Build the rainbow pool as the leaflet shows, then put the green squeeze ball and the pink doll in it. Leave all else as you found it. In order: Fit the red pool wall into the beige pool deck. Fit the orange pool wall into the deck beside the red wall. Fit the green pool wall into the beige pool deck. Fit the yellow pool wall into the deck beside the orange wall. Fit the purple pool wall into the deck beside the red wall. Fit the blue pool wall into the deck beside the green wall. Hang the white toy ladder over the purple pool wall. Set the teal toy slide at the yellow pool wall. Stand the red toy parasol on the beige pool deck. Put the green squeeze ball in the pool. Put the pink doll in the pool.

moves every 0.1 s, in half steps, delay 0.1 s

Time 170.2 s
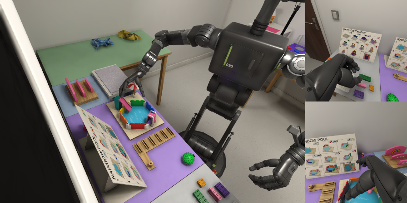C545 R489666427510577437401500484095t515491624i521599626m504603625r488601622l472601604e530635537 L607655320440576523536500593018t515470625i521437625m504437626r488437622l473435609e720622355

R568530449502502500500t500506500m500495500r500496500l500498501
R581534440502502500500t500504500i500506498l500499501
R583534439502504500500t500507501i500504500m500499500
R585536437t500502500i500501500m500499500e530584430
R585536437502502502500t500498500i500498500e535580427
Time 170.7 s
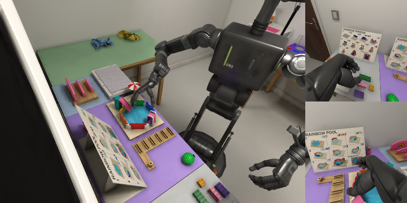C545 R508675414508578438401500487080t515502625i521599626m504595625r488595622l472596606e535655523 L607655320440577523536500593018t515470625i521437625m504437626r488437622l473435609e720622355

R583538437502502502500e543576424
R585538439502502500500t500498500i500498499e551570423
R585536439504502500500e555562425
R583536439504502500500e559552424
R583536439502502500500e562546428
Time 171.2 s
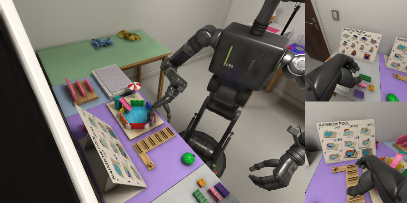C545 R531685397506579440401500489080t515499624i521594625m504595625r488595622l472596607e548672502 L607655320440576523536500593018t515470625i521437625m504437626r488437622l473435609e720622356

R581536440502502500500e560538432
R583538439502502500500e562532432
R583536439502502500500e562524434
R581538442502504500500e552518435
R576534444e528508436
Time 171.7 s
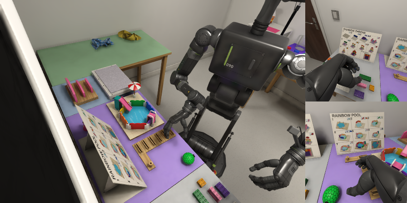C545 R553695381505581441400500492080t515500625i521594625m504594625r488595622l472596607e564680484 L607655320440576523536500593018t515470625i521437625m504437626r488437622l473435609e720622356

R561528456502502500500e520502447
R544520468e521500461
R526510483
hold
R500500502
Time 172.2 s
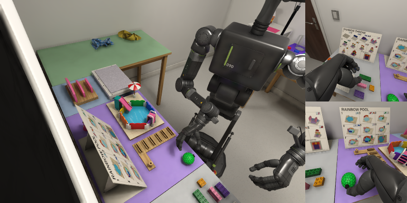C545 R566700372503581442400500493080t515500625i521594625m504594625r488595622l472596607e569680476 L607655320440576523536500593018t515470625i521437625m504437626r488437622l473435609e720622355

hold
hold
hold
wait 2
R497500504
hold
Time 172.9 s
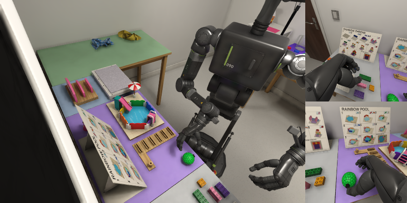C545 R566701372504581442400500493080t515500625i521594625m504594625r488595622l472596607e568680476 L607655320440576523536500593018t515470625i521437625m504437626r488437622l473435609e720622355

hold
hold
R499516494502500500500
R500536486
R501548478
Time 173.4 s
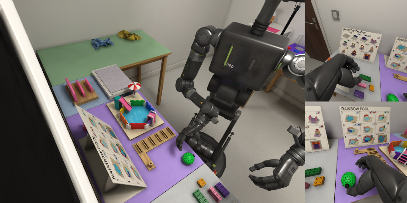C545 R565703371504582443400500493080t515500625i521594625m504594625r488595622l472596607e569680476 L607655320440576523536500593018t515470625i521437625m504437626r488437622l473435609e720622355

R501550474
R501540478
R500528484e500498484
R499514492
hold
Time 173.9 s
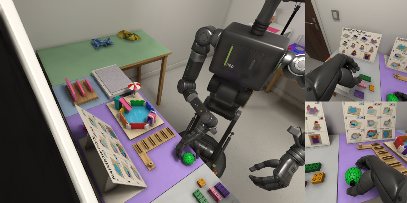C545 R566714366504582443400500493080t515500625i521594625m504594625r488595622l472596607e570680472 L607655320440576523536500593018t515470625i521437625m504437626r488437622l473435609e720622355

hold
Rt500502500i500496500m500497500r500497500l500498501
Rt500508500i500490500m500492500r500492500l500493503
Rt500511500i500487500m500488500r500488500l500489502
Rt500511500i500487500m500488500r500488500l500489502
Rt500510500i500487500m500488500r500488500l500489500
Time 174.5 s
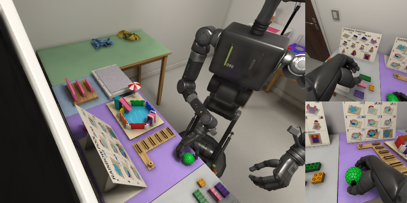C545 R566714366504582443400500493062t515508625i521583625m504585625r488585622l473586609e570680472 L607655320440576523536500593018t515470625i521437625m504437626r488437622l473435609e720622355

Rt500510500i500494500m500489500r500489500l500490500
Rt500510500i500495500m500495500r500495500l500496500
Rt500498500i500495500m500495500r500496500l500497500
hold
Rt500501500i500499500m500499500r500498500l500497500
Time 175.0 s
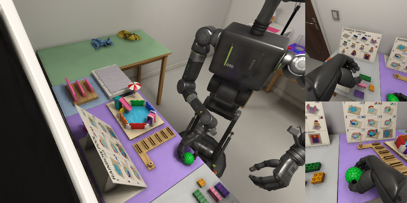C545 R566714366504582443400500493051t515511625i521576626m504576626r488574622l472576609e570680472 L607655320440576523536500593018t515470625i521437625m504437626r488437622l473435609e720622355

Rt500509499i500499499m500499499r500498500l500497500
Rt501514499i500497499m500498499
Rt501515498i500494499
Rt501513499m500496499r500499500l500499500
R498496502t500512499i500493500m500495499r500498500l500498500
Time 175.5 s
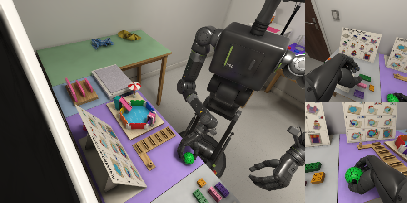C545 R566714366504582443400500493045t516516624i521576625m504576626r488571622l472573609e570680472 L607655320440576523536500593018t515470625i521437625m504437626r488437622l473435609e720622355

R498476502t500511499m500494499
R498456500i500493499r500497500l500498500
R500450500t500511499i500492499m500494499r500497500l500497500
R500456500r500497500
R498474502m500494499
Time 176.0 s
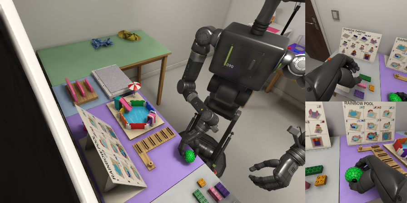C545 R566706366504582443400500493040t515518624i521573625m504573625r488568622l472570609e570680471 L607655320440576523536500593018t515470625i521437625m504437626r488437622l473435609e720622355

Rt501512498i500493499r500497500l500498500
R498498502m501494499
Rt500511498
Rt500508499i500495499l501499500
Rt500506499m500496499r500498499
Rt500505499i499496499
Rt500505500i499497500
hold
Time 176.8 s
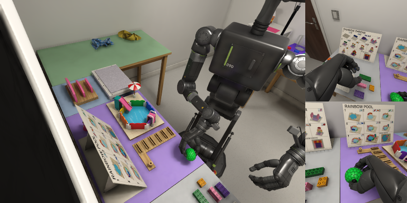C545 R566704366504582443400500493041t515516625i521572626m504571626r487566621l473567609e570680471 L607655320440576523536500593018t515470625i521437625m504437626r488437622l473435609e720622355

Rt500511499i500495499
Ri500494499r500499500
R491492509t500510499i500495499
R475480525t500507499i500497499e478498517
R457468544502500500500t500506499e464498533
R441456560504500500500t500505499m500497499e455496544
R430450569504500500500t500508499e450492552
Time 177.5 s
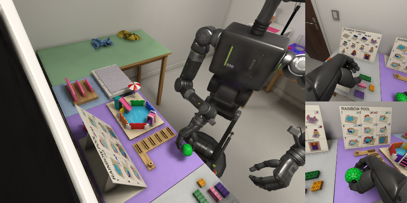C545 R558698373504583444400500493042t515515625i521572625m504571626r487566622l473567609e564679477 L607655320440576523536500593018t515470625i521437625m504437626r488437622l473435609e720622355

R424450574504500500500t501512498i500494499m500496499e447488559
R424456574504500500500t501516498i500493499m500495499e445482561
R422464574504500501500t501516498i500492499e446478565
R419468576504500501500m500495499e446472571
R417472579504500500500t500511499i500494499e447464577
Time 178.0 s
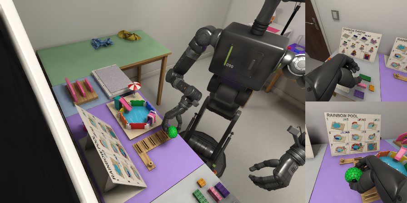C545 R538688393504585447400500493037t515519624i521571625m504571626r487566622l473567609e549674494 L607655320440576523536500593018t515470625i521437625m504437626r488437622l473435609e720622355

R417476577504500500500t500508499i500496499r500498500l500499500e447456579
R417480577504500500500t500506499m500496499e450448583
R417486577504500501500t500506499i500497499e454440586
R415488579504500501500t500505499m500497499e458430588
R417494581506502501500i500497500e466426587
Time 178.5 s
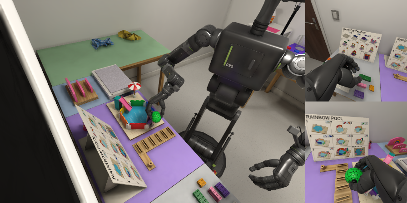C545 R516683413504587450400500493040t515516624i521572625m503571626r487565622l473566609e537660517 L607655320440576523536500593018t515470625i521437625m504437626r488437622l473435609e721622356

R421500580e476422584
R431518579504500501500t500511499i500495499m501496499
R451544575506500499500t501512499i500494499m501495499
R476568563
R505584544504502501500t500510499m500496499
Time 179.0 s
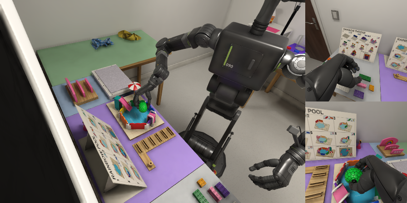C545 R501692433504589454400501493039t515517624i521571626m504570626r487565622l473566609e536644535 L607655320440576523536500593018t515470625i521437625m504437626r488437622l473435609e721622356

R517582526t500508499i500496499
R516564512t500507499m500497499e531524502
R504542503500500500500t500506499i500497499e514514498
R500528500t500506500i500497500
R500518498
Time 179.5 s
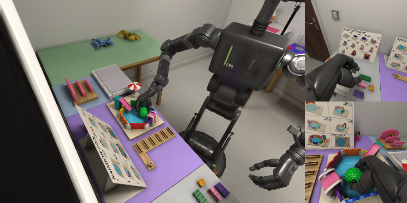C545 R504707437503589455400500493041t515515624i521572625m504571626r487565622l473566609e543650536 L607655320440576523536500593018t515470625i521437625m504437626r488437622l473435609e721622355

R500512500t500510499i500495499m500496499
R500508500
R500504500t500509499
Rt500507499i499497500
Rm500497499
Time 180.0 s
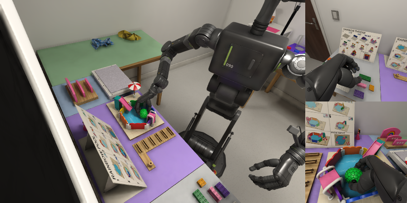C545 R504709437503589455400500494042t515515625i521572626m504571626r487565622l473566609e544651536 L607655320440576523536500593018t515470625i521437625m504437626r488437622l473435609e720622355

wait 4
R500500498
hold
hold
hold
Rt500506499i500498499m500498499r500501500l500502500
Rt500501500i500504500m500505500r500509500l499510501
Rt500495500i500510500m500512500r500515500l500516501
Rt500494500i500511500m501512499r500518499l500516500
R500500500t500495500i500509499m501510499l501510499
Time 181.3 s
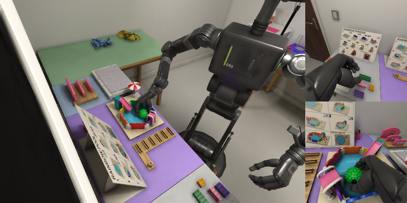C545 R504709436503589455400500494057t515510624i521582626m504582626r487579622l472581611e544652536 L607655320440576523536500593018t515470625i521437625m504437626r488437622l473435609e721622355

Rt500497500m500505499r500507500l500507499
Rt500499500i500501500m500501500
hold
R500486498
R500462498
R496434500
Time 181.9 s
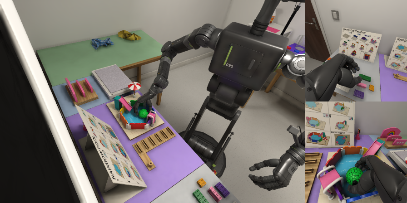C545 R504708436503589455400500494063t515508624i521586626m504586625r487586622l472588610e544650536 L607655320440576523536500593018t515470625i521437625m504437626r488437622l473435609e720622355

R492410501e462450515
R480400504498504500500t500505500i500496500m500495500r500495500l500496500e455440514
R463400509498508500500i500491500l500491500
R439420514496512500500t500505500i500496500m500495500l500497500
R416444520494516501500t500504500i500495500m500495500r500495500l500497499
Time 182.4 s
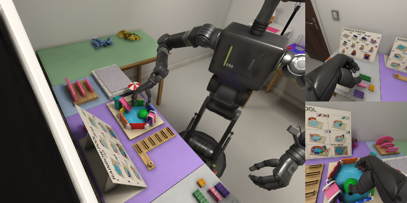C545 R498684438501589454400500497054t515512624i521580626m504581625r487582622l472581610e534637539 L607655320440576523536500593018t515470625i521437625m504437626r488437622l473435609e720622355

R400468522494520501500t500504500i500497500m500496500l500498499e486482498
R396488519492522501500t500504500m500497500e484494488
R392496507492524503500e477504475
R393502495492524503500t500507499i500495499m500497499e471514459
R393500479492524503500t500501500i501500500m500499500
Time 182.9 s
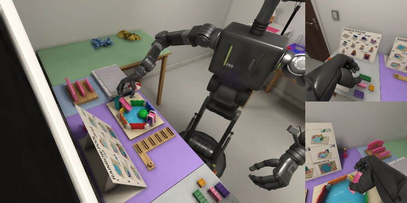C545 R471679442491585449401499516045t515517624i521576626m504577625r487577622l472579609e529636534 L607655320440577523536500593018t515470625i521437625m504437626r488437622l473435609e720622356

R395500465492524503500i500501500
R399500452492524503500
R407500445492524503500i500501500m500501500
R412506438494524503500
R414514436494522503500
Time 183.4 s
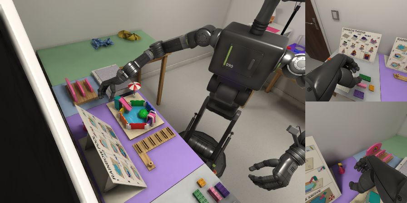C545 R444679431478581446407500537043t515518624i521576626m504576625r487577622l472579609e521647510 L607655320440577523536500593018t515470625i521437625m504437626r488437622l473435609e720622356

R422528439494520503500
R435548450494518503500
R455558461496512502500
R477554479498506502500e502508451
R493536493
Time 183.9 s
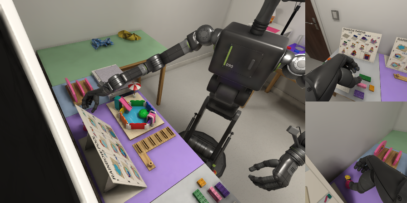C545 R426690418470579446413501550044t515518624i521576626m504577625r487577622l472579609e519652486 L607655320440577523536500593018t515470625i521437625m504437626r488437622l473435609e720622356

R502516500
hold
hold
hold
hold
hold
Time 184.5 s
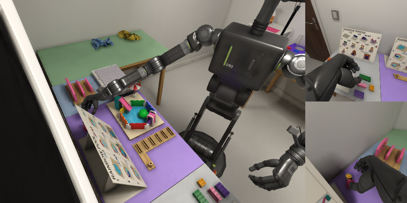C545 R426693418469578446414500551044t515518624i521576626m504577625r487577622l472579609e520652486 L607655320440576523536500593018t515470625i521437625m504437626r488437622l473435609e721622355

hold
R502496504
hold
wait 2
R495516493
R490536483500502502500
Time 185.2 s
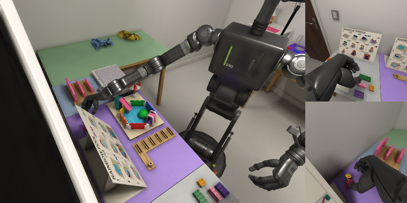C545 R426693418469578446414500551044t515518624i521576626m504577625r487577622l472579609e520652485 L607655320440576523536500593018t515470625i521437625m504437626r488437622l473435609e720622356

R487552475
R487556475
R489546479
R492532485
R497514494
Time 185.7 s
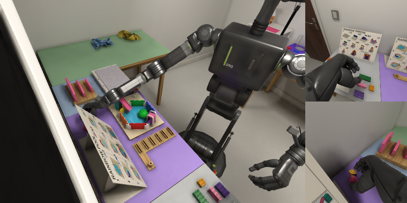C545 R423706412468578447414500551044t515518624i521576626m504577625r487577622l472579609e521651471 L607655320440577523536500593018t515470625i521437625m504437626r488437622l473435609e720622356

hold
hold
R500498502t500503500i500497500m500497500r500496500l500495500
Rt500505500i500494500m500495500r500494500l500493500
Rt500505500
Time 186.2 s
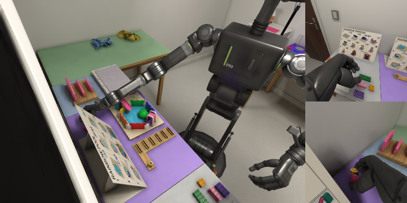C545 R422708412468578447414500551041t515519624i521575626m504575625r487575622l472576609e521651470 L607655320440577523536500593018t515470625i521437625m504437626r488437622l473435609e721622356

Rt500505500i500494500m500495500r500494500l500494500
Rt500504500i500494500m500495500r500494500l500495500
Rt500504500i500494500m500495500r500494500l500495500
Rt500504500i500494500m500495500r500494500l500495500
Rt500505500i500494500m500495500r500494500l500495500
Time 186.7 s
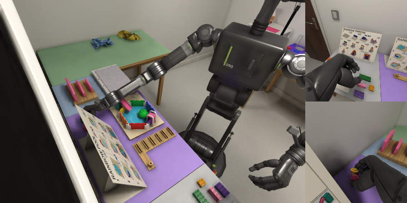C545 R422708412468578447414500551026t515526625i521565626m504567625r487566622l472568609e521651470 L607655320440576523536500593018t515470625i521437625m504437626r488437622l473435609e720622356

Rt500505500i500494500m500495500r500494500l501495500
Rt500505500i500494500m500495500r500494499l501495500
Rt500505500i500494500m500495500r500494499l500496500
Rt500505500i500494500m500495500r500494500l500496500
Rt500505500i500493500m500495500r500495500l500496500
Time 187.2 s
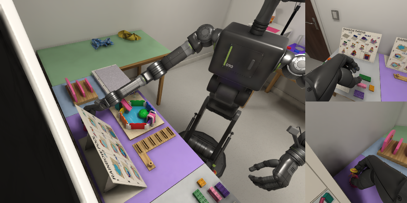C545 R422708412468578447414500551011t515532625i521557626m504560625r487557621l472560609e521651470 L607655320440576523536500593018t515470625i521437625m504437626r488437622l473435609e720622356

Rt500500499i500499499m500495500r500495500l500496500
Rt500500499m500495500l500496500
Rm500495500l500496500
Rt500507499i500494499m500500499r501496500l500494500
Rt501512498i499491499
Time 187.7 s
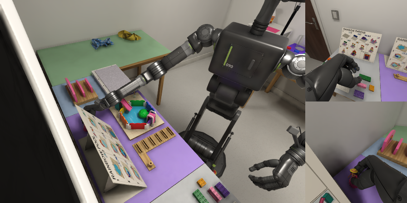C545 R422707412468578447414500551009t515531625i521556625m504554626r487551621l472554609e521651470 L607655320440576523536500593018t515470625i521437625m504437626r488437622l473435609e720622356

Rt501516495i499490497m500499498
Rt501515496r500499500
Rt501514496i499489496
hold
R500494502m500497499
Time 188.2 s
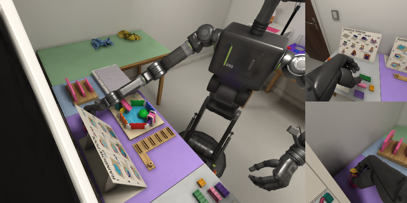C545 R422707412468578447414500551006t515534625i521555627m504555625r488548622l472550609e521651470 L607655320440576523536500593018t515470625i521437625m504437626r488437622l473435609e720622356

R500476502
R500456502
R502450502
R502454502
R500472500
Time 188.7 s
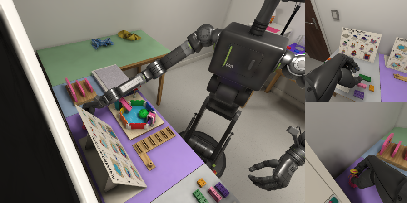C545 R422700412468578447414500551006t514533625i521555627m504555625r488548622l472550609e520651475 L607655320440576523536500593018t515470625i521437625m504437626r488437622l473435609e721622356

R500488500
hold
Rt503513496m500498499
hold
hold
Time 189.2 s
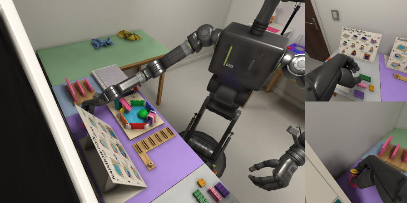C545 R422697412468578447414500551006t514533625i521555627m504554625r488548622l472550609e520651475 L607655320440577523536500593018t515470625i521437625m504437626r488437622l473435609e720622356

R502474504
R507450505e491492527
R520426514500502500500
R537420526500502498500
R559432541502504498500
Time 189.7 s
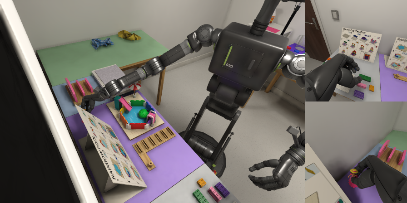C545 R426685414467578447415500552006t515533625i521555627m504554625r488548622l472550609e519650484 L607655320440576523536500593018t515470625i521437625m504437626r488437622l473435609e721622356

R577456551502506498500
R589478556501508496500e521512586
R593490553501508496500e524510580
R600496544503508496500e529510569
R605500533503508496500e531514553
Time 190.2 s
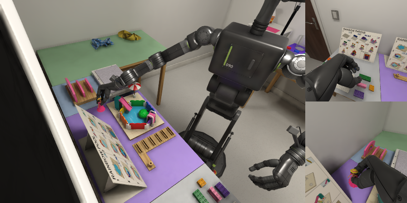C545 R449678427466580451418501558006t515533625i521555627m504554625r488548622l472550609e524653504 L607655320440576523536500593018t515470625i521437625m504437626r488437622l473435609e720622356

R607500519503508496500e528518535
R608500507503508496500e528522517
R608502495503508496500t503513496i499488496m500499500e528526501
R605510489501508496500e531530490
R601530488501508496500e535536486
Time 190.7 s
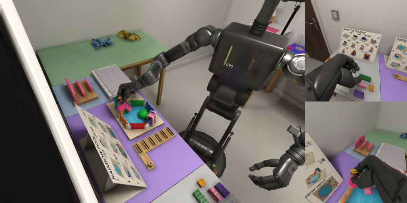C545 R477679429466583456423502563006t515533625i521554627m504555625r488548622l472550609e532659508 L607655320440576523536500593018t515470625i521437625m504437626r488437622l473435609e720622356

R587548489502506498500
R564570492502504498500
R538580495
R518572498e524516501
R506552499e512508501
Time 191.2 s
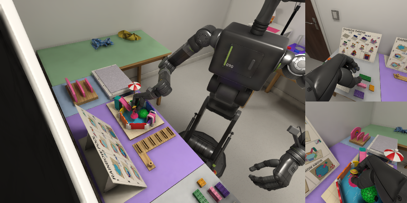C545 R491696427465584458425502566006t515533625i521554627m504554625r488548622l472550609e541667507 L607655320440576523536500593018t515470625i521437625m504437626r488437622l473435609e720622355

R500532500e506504499
R500522500e506502497
R500514500
R500510500500502500500
R500508502t502515496i499490496m500497499r500499500l500499500
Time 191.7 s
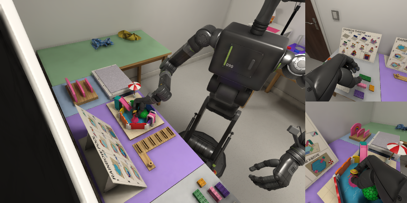C545 R491702427465584458425502566006t515533625i521554627m504554625r488548622l472550609e543668507 L607655320440576523536500593018t515470625i521437625m504437626r488437622l473435609e721622355

hold
hold
R498500500
hold
hold
hold
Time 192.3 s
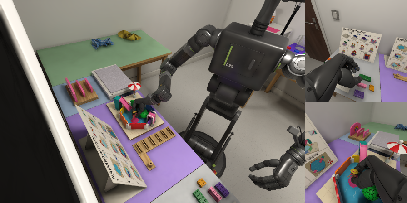C545 R491703427465584458426502567006t514533625i521554626m504554625r488547622l473549609e543668507 L607655320440576523536500593018t515470625i521437625m504437626r488437622l473435609e720622356

hold
hold
R498500500
hold
hold
R500500500
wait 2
Rt502513496i499492497m500499499r500502500l499502501
Rt501503498i500503499m500507500r500508500l497510502
Rt501491499i500514500m500515501r499526502l498520501
Rt500487500i500518500m500518501r499528502l499523500
Rt500486500i499517499r500518500l501517499
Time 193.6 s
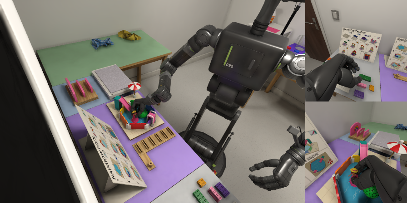C545 R491703427465584458425502567024t515527624i521566626m504567626r487568624l471566610e543668507 L607655320440576523536500593018t515470625i521437625m504437626r488437622l473435609e720622356

Rt500492500i500508499r501506498l501510499
Rt500497500i500502499
Rr500500499
hold
hold
R500486500
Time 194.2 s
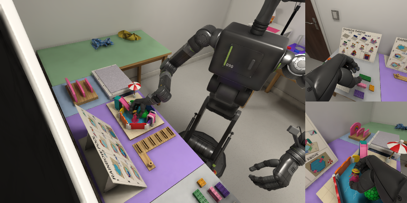C545 R491703427465584458426502567039t515520624i521573625m504574626r487574621l472576609e543668507 L607655320440576523536500593018t515470625i521437625m504437626r488437622l473435609e720622356

R500462500
R493438509500496500500
R483422524498488500500e468464538
R471424546498478500500t500495500i500506500m500505499r500506500l500505500e463440575
R458434566496470502500t500489500i500511500m500511499r500511500l500511500e467414609
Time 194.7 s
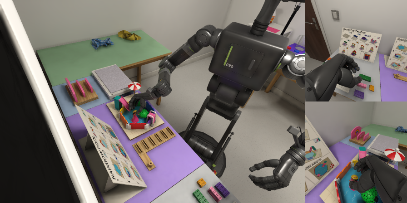C545 R489690430467583455422502562039t515520624i521573625m504574626r487574621l472576609e537661515 L607655320440576523536500593018t515470625i521437625m504437626r488437622l473435609e720622356

R453446574496464502500t500489500i500511500m500511500r500511500l501508500
R455452574494464503500
R456456570494464501500l500503500
R458458566494466503500
R459460559496470502500
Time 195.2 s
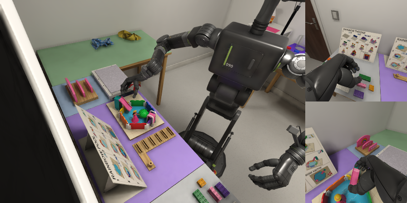C545 R478677448482581444406503534062t515508624i521585625m504585626r487586621l473588609e537635543 L607655320440576523536500593018t515470625i521437625m504437626r488437622l473435609e720622356

R468468548496478502500
R478478531498486502500
R488490516
R494496503500498502500
hold
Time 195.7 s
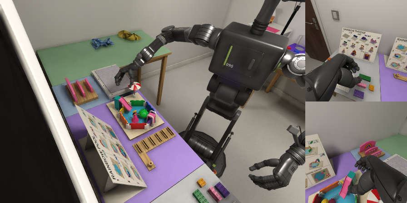C545 R472671457490579440402502520062t515508624i521585625m504585626r487586621l473589609e542629549 L607655320440576523536500593018t515470625i521437625m504437626r488437622l473435609e721622356

R500500498500500500500
hold
hold
hold
hold
